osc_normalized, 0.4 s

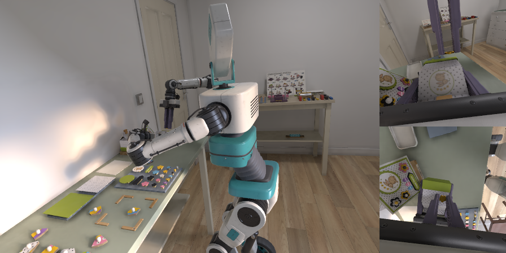R 475 -86 1013, 6 33 -94, -99 17 0, 19. L 496 -89 943, -16 -92 -35, -98 17 0, 81. Base. Camera -250 949 1377, 46 -84 -29, -89 -45 -12

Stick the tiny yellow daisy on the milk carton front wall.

[0.006, 0.034, -0.095, 0.008, 0.004, 0.000, 0.74, 0.000, 0.000, 0.000, 0.000, 0.000, 0.000, -0.21, 0.000, 0.000, 0.000]
